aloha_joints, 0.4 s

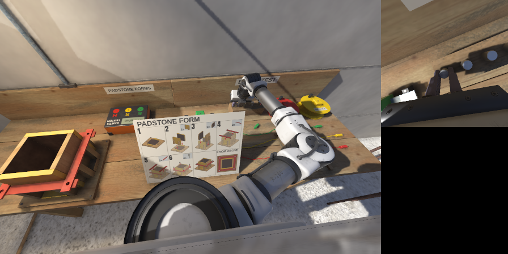R joints 74 84 -92 79 -100 68 16, 808 -347 74, 33 -5 -94, -16 -99 0, 19. Torso joints 664. Base. Camera 244 -8 647, 60 -7 -80, -11 -99 0
[1.289, 1.474, -1.611, 1.380, -1.751, 1.183, 0.274, 0.17, 0.664, 0.000, 0.000, 0.000]

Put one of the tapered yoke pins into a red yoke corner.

[1.291, 1.516, -1.579, 1.394, -1.716, 1.223, 0.278, 0.00, 0.664, 0.000, 0.000, 0.000]
